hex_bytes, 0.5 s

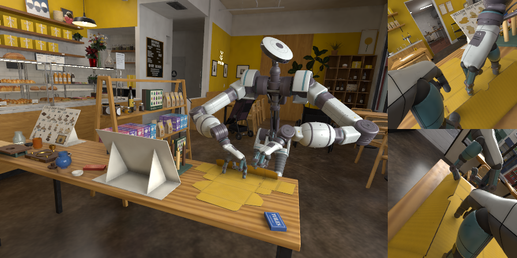R 254 509 1227, -7 99 -13, 87 0 -50, 69, tips 21 -4 153, 20 116 154, 8 54 87. L 380 460 1194, -25 97 -3, 70 20 69, 33, tips 23 -21 138, 24 -96 141, 8 -54 93. Base. Camera 530, 1 21 98, 100 -4 0

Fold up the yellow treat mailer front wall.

8008008008008008008C880085A8057FF7A38028008017DA79A73B8E08158177C3B91802815807800800800800800800800800800
